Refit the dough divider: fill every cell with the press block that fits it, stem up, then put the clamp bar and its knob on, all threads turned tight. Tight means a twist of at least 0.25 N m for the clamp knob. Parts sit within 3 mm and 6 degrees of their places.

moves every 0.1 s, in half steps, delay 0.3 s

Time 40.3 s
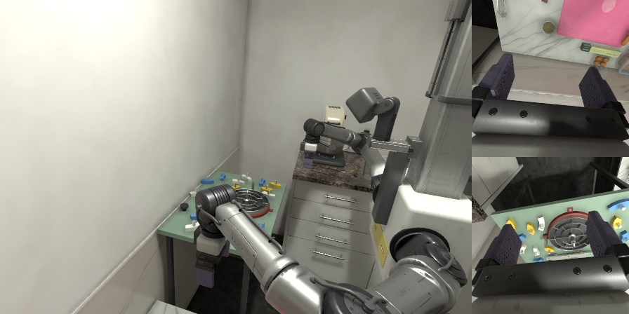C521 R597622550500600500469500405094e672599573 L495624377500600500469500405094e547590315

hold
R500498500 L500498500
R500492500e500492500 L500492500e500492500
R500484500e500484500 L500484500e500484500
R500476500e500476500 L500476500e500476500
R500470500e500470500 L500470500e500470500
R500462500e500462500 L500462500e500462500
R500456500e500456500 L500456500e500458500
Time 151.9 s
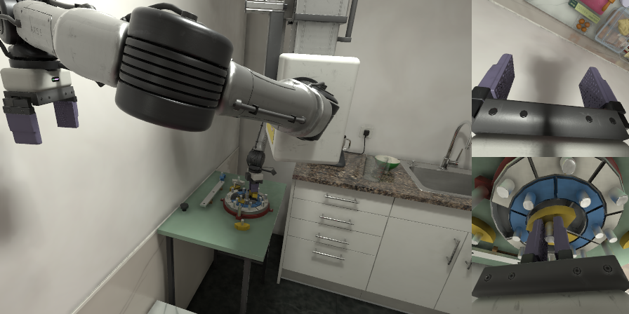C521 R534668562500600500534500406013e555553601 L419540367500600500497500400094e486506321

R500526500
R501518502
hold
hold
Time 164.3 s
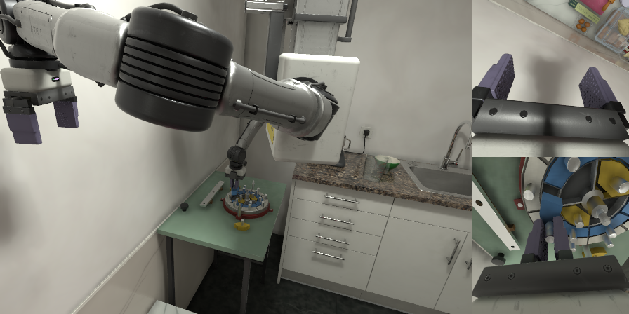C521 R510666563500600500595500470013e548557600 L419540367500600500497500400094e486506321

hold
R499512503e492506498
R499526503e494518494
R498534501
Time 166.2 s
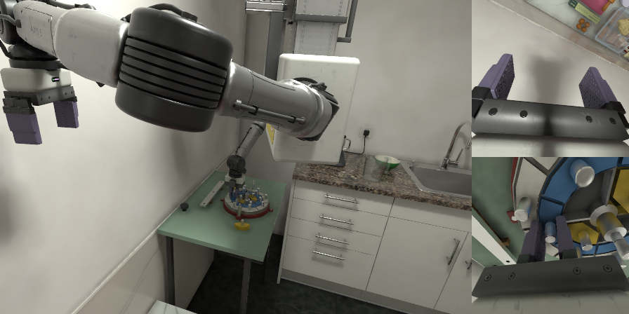C521 R509677564500600500595500470023e548567597 L419540367500600500497500400094e486507321

R501454511500496500500
R501432527500492500500
R502436554500482500511
R503458587500472500500
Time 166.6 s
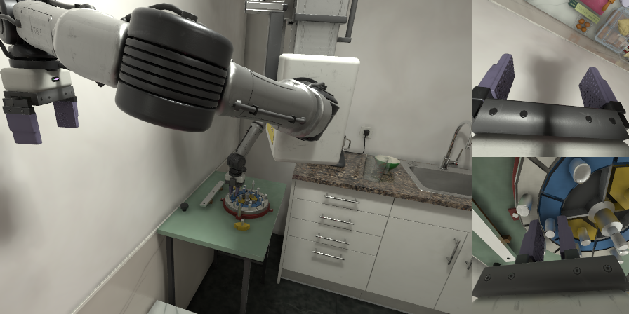C521 R509674564500600500596500470023e548565597 L419540367500600500497500400094e486507321

R504488605499466498500
R503508607500464500500
R503518594500468500500
R502520576500474500500
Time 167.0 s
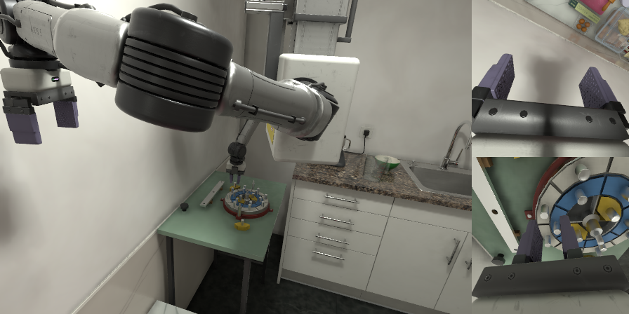C521 R510663577500600500599500485032e547550603 L419540367500600500497500400094e486507321

R501516556500482500500
R501512536500488500500
R501508518500492500500
hold
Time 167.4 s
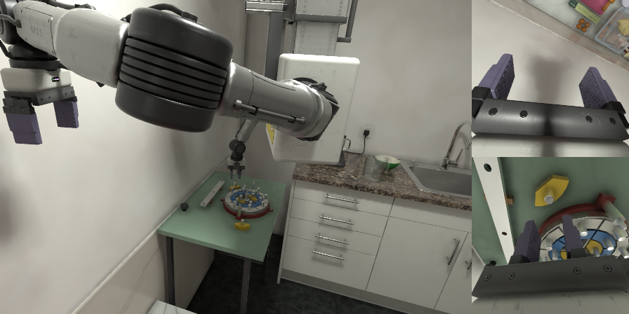C521 R511666596500600500600500506034e546547603 L419540367500600500497500400094e486507321

hold
hold
R500518500
R500540500
R501556497
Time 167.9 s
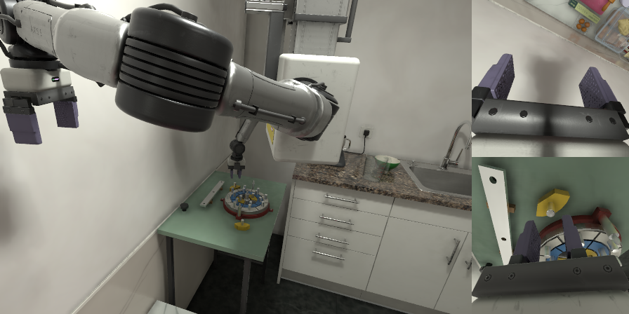C521 R511668599500600500599500511034e546548603 L419540367500600500497500400094e486507321

R502558499500500500466
R500544500
R500528500
R498512501
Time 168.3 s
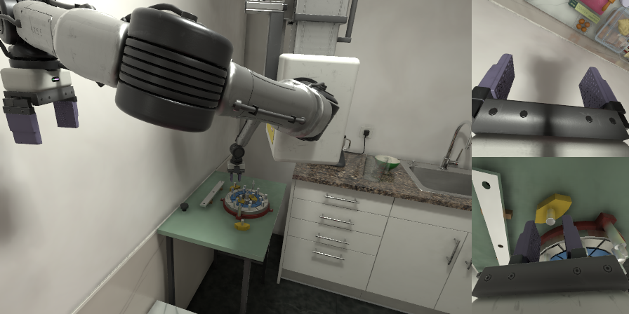C521 R511675599500600500599500511034e546555601 L419540367500600500497500400094e486507321

hold
hold
hold
hold
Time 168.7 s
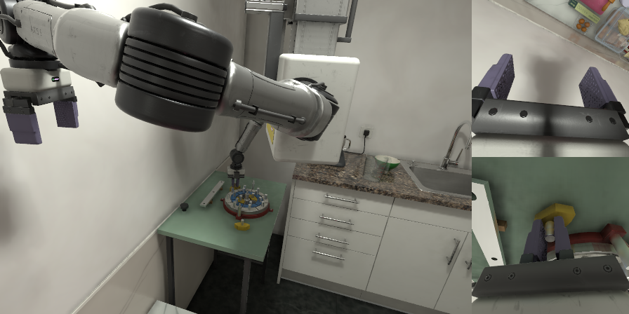C521 R511681599500600500599500511014e546561599 L419540367500600500497500400094e486507321

hold
R502486499
R503466496
R508438482
R515416465
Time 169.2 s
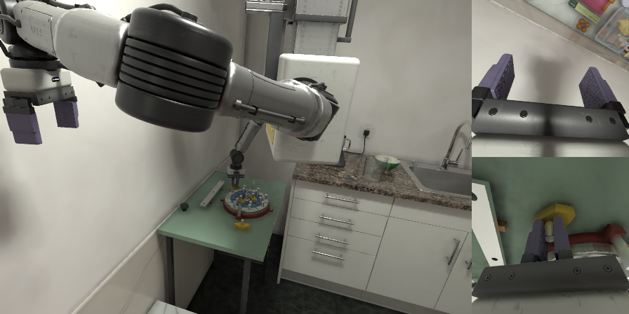C521 R511681599500600500599500511013e546561599 L419540367500600500497500400094e486507321

R523406442500502500500
R529408428
R536416415
R540424406
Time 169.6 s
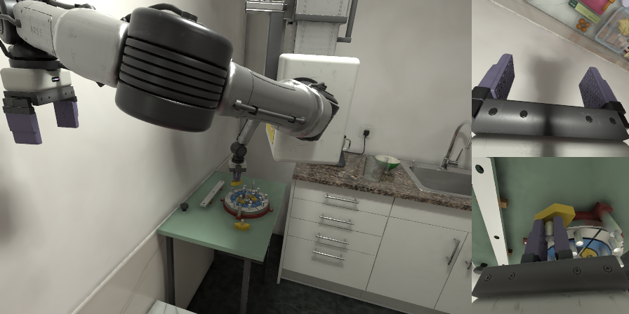C521 R513667594500600500599500511013e547550603 L419540367500600500497500400094e486507321

R543438398499502498500
R543456395
R544490397500502500500
R539524404
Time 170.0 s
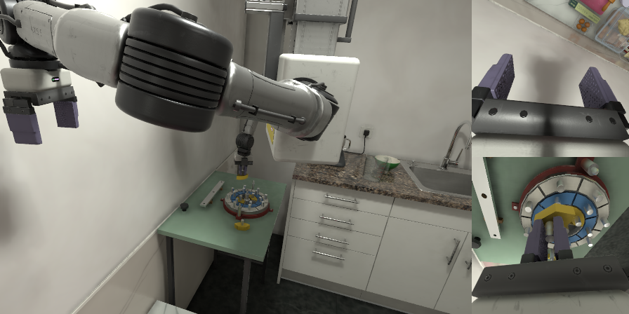C521 R520650576500600500599500510013e545533605 L419540367500600500497500400094e486507321

R530560425
R519582451
R510582476
R505568488
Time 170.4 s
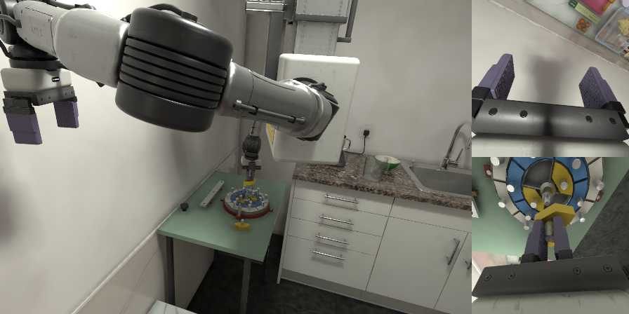C521 R529650555500600500600500509013e547539604 L420540367500600500497500400094e486507321

R501544497500502500500
R500526500
R500512500
hold
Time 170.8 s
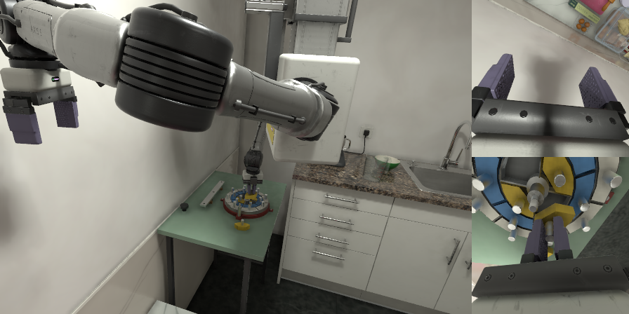C521 R531666550500600500600500509013e551557600 L419540367500600500497500400094e486507321

hold
hold
R500510500500498500500
R500522500500496500500
R499530498500496500500
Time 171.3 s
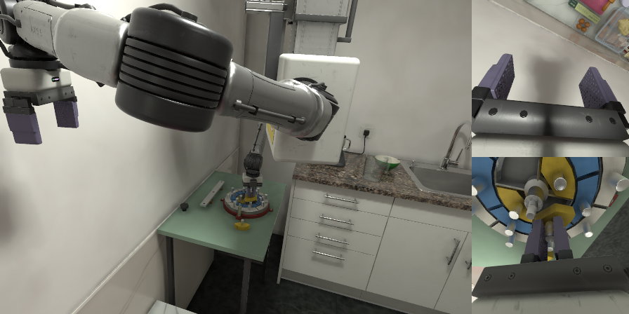C521 R531668550500600500600500508013e552560599 L419540367500600500497500400094e486507321

R500532500
R500528500
R500518500
R498508501
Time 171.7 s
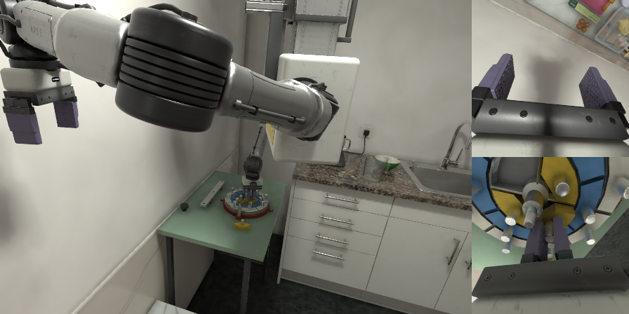C521 R531673550500600500599500510013e552563598 L419540367500600500497500400094e486507321

hold
hold
hold
R500500500500500500510
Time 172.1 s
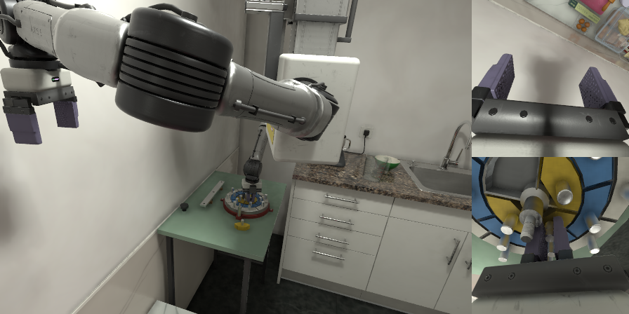C521 R530676550500600500599500510013e552567597 L419540367500600500497500400094e486507321

R500500500500500500509
hold
hold
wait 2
R500492500
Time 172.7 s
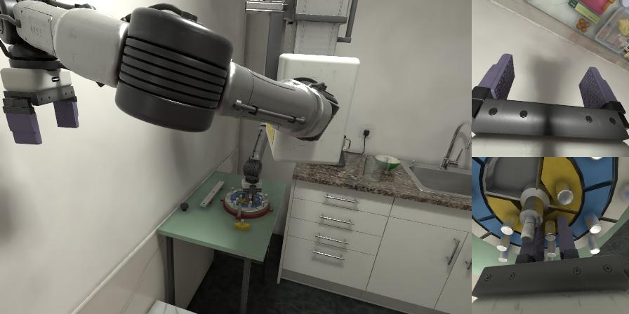C521 R530676550500600500599500510022e552567597 L419540367500600500497500400094e486507321

R500478500
R500458496
R496436484
R489434458500502500512
R481450426
R475476398500504500500
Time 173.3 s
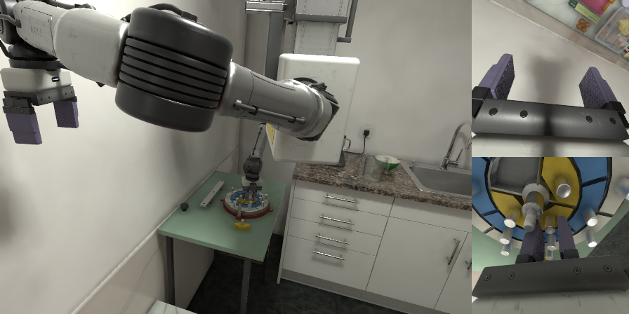C521 R530672550500600500599500510022e552563598 L419540367500600500497500400094e486507321

R471500384
R471514386500502500500
R475520398500502500500
R479520414500504500500
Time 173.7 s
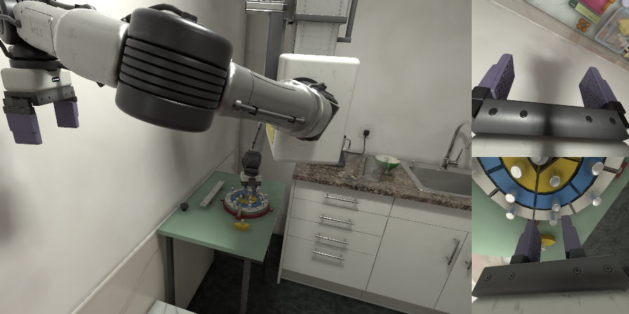C521 R527661536500600501600500509034e551566597 L419540367500600500497500400094e486507321

R484520429
R489516449
R493512470
R496506484
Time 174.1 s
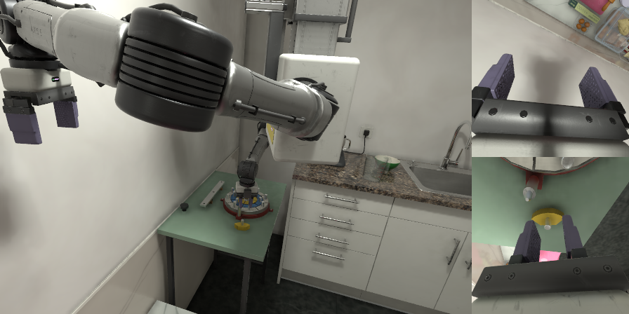C521 R521665515500600501600500507034e550587584 L419540367500600500497500400094e486507321

hold
hold
hold
hold
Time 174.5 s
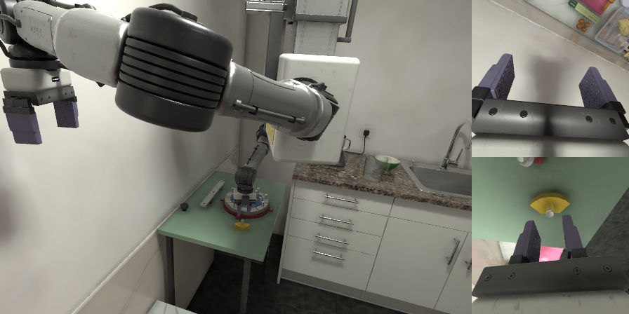C521 R520667507500600501600500506034e549594578 L419540367500600500497500400094e486507321

hold
R498520501
R498540501
R499554498
R499556498498500501466
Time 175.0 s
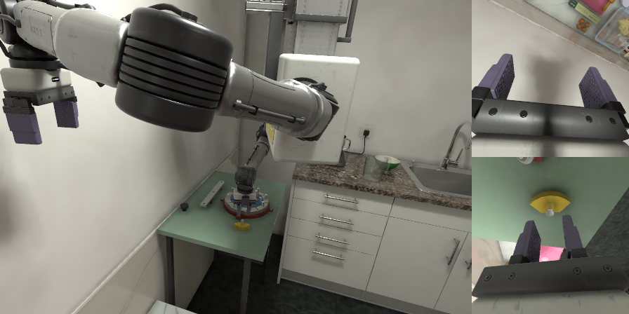C521 R520667507500600501600500506034e549594578 L419540367500600500497500400094e486507321

R500546500
R501528502
R500512500
R500504500
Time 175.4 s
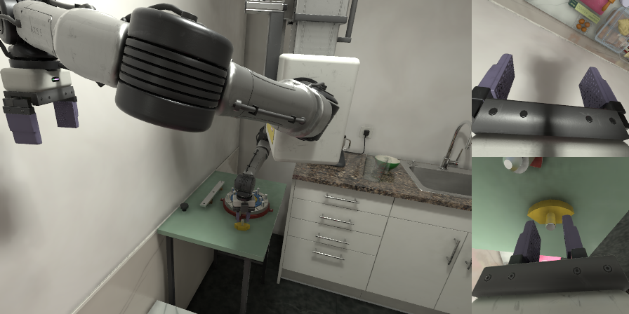C521 R519678507500600500600500506034e550598574 L419540367500600500497500400094e486507321

hold
hold
hold
hold
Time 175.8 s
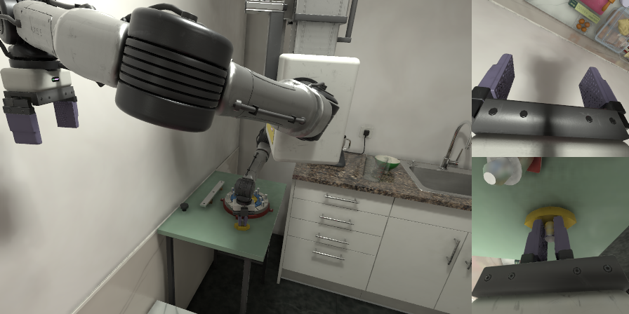C521 R519681507500600500600500506013e550599573 L419540367500600500497500400094e486507321

R501482502
R500460504
R500428521500496500500
R500404538500490500500
R503394564500482500500
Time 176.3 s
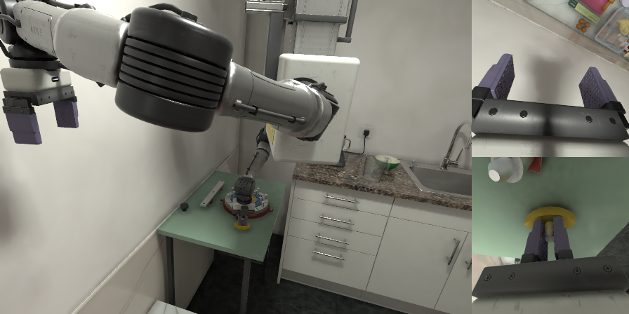C521 R519679507500600500600500506013e550598574 L419540367500600500497500400094e486507321

R504398584500478500500
R504410600500474500500
R504422609502472499500
R504440618501468497500
